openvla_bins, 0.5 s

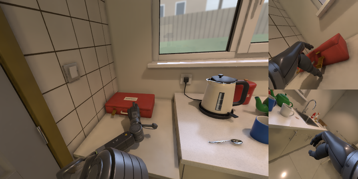R 483 306 66, 47 73 49, 81 -58 8, 20, tips 15 29 124, 23 64 125, 6 65 125, -10 40 66, -21 39 60. L 12 162 773, -2 22 97, 12 97 -22, 96, tips 15 12 123, 23 -104 125, 6 -106 125, -10 -40 66, -22 -39 59. Base. Head 76 23. Camera 1368, -8 -91 -41

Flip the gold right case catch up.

128 128 128 128 128 128 54 128 128 128 128 128 128 128 128 128 128 128 128 128 128 128 131 124 137 128 128 128 254 128 128 128 128 128 128 128 128 128 128 128 128 128 128 128 128 128 128 128 128
